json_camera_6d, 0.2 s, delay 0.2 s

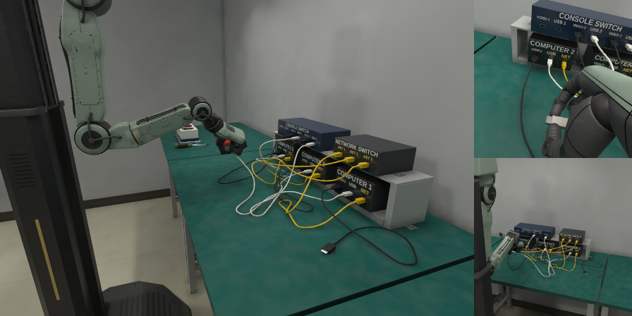R -20 -16 1098, -5 75 66, 99 -6 15, 1, tips 21 42 128, 26 70 131, 8 54 75, -13 52 67. Base. Camera 1211, -2 -95 -30
{"arm": {"position": [-0.020, -0.016, 1.098], "rotation": [-0.151, -0.656, 0.739, 0.987, -0.062, 0.147], "gripper": 0.001, "thumb": [0.021, 0.042, 0.128], "index": [0.026, 0.070, 0.131], "middle": [0.008, 0.054, 0.075], "ring": [-0.013, 0.052, 0.067]}, "base": [0.000, 0.000, 0.000]}

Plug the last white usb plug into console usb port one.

{"arm": {"position": [-0.054, 0.039, 1.073], "rotation": [-0.450, -0.621, 0.642, 0.873, -0.156, 0.462], "gripper": 0.000, "thumb": [0.023, 0.054, 0.123], "index": [0.027, 0.058, 0.125], "middle": [0.008, 0.053, 0.076], "ring": [-0.013, 0.052, 0.067]}, "base": [0.000, 0.000, 0.000]}
